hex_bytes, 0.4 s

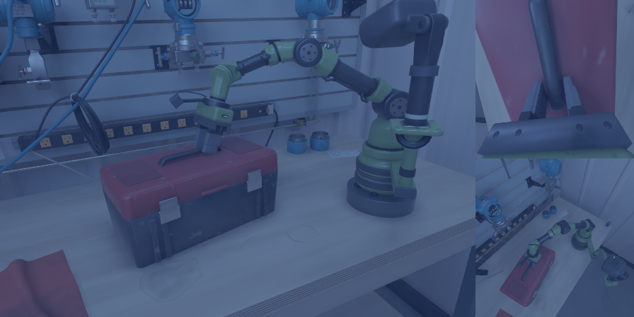R -90 252 749, -29 94 -18, -58 -2 82, 30. Camera 449, -2 36 93, 100 4 0

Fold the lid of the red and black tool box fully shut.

8477FC6F8800800800AE9
